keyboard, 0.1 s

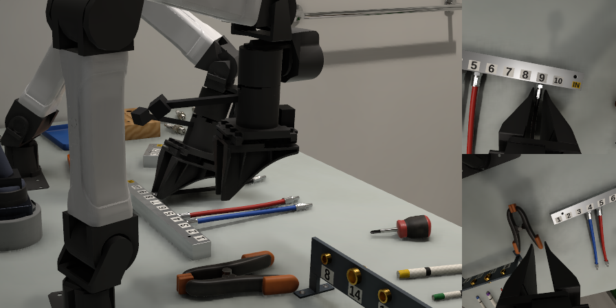R -4 359 984, -2 100 -1, -31 0 95, 21. L -115 456 1237, -32 92 -22, -48 4 88, 19. Camera 1278, 1 30 95, 100 -2 0

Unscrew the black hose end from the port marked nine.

L> d1 f1 k10 l6
